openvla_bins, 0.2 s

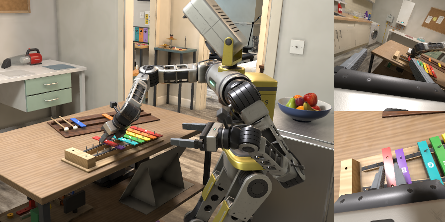R -258 117 1581, -56 56 62, 62 -21 75, 24. L 43 70 1157, -94 -6 33, 33 -34 88, 110. Base. Camera 1492, 4 -96 -29

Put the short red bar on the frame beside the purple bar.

128 128 128 128 128 128 32 128 128 128 128 128 128 255 128 128 128
